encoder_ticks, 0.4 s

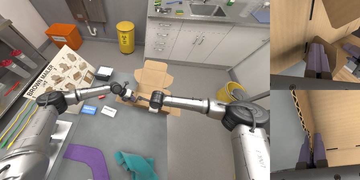R joints 78 24 -109 102 74 -70 -5, 454 -62 47, 0 0 -100, 100 -4 0, 3. L joints 58 39 -85 92 102 -44 33, 501 83 38, -3 -70 -71, -2 -71 70, 0. Torso joints 412. Base. Camera 225 14 694, 48 10 -87, 21 -98 0
2940,2319,812,3209,2887,1254,1991,3,2705,2489,1077,3090,3209,1551,2422,0,412,0,0,2048

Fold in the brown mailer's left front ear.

2940,2318,812,3207,2891,1254,1983,1,2709,2474,1057,3133,3148,1580,2505,1,412,0,0,2048
